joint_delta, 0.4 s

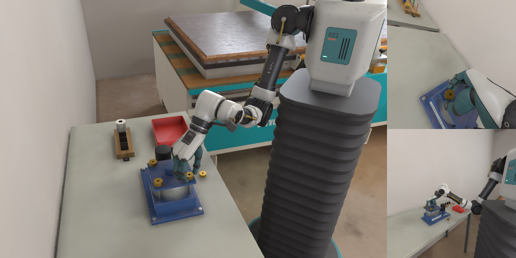R joints 16 6 105 -3 -85 14, 508 -283 143, 0 1 -100, 97 -25 0, 29, tips 15 24 125, 24 68 126, 6 69 125, -10 40 63, -21 39 57. Torso joints 457. Base. Camera 1114 103 754, -72 -44 -53, -52 86 -1

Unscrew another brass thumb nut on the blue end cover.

R580381333138406932497t500502500i500498500m500498500r500500502l500500501 B500500500
